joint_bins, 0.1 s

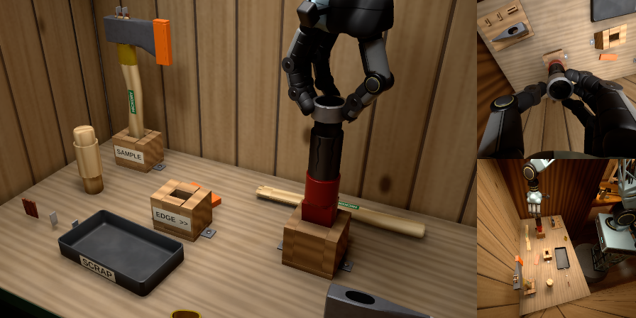R joints 7 24 6 103 0 53 -91, 698 -6 298, 0 5 -100, 0 100 5, 46, tips 0 -29 174, 30 23 176, 0 40 178, -30 22 176. Torso joints 481. Camera 174 -350 548, 60 63 -49, 72 -69 0

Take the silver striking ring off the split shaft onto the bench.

128 127 128 127 128 130 128 51 128 128 128 128 128 128 128 128 128 128 128 128 128
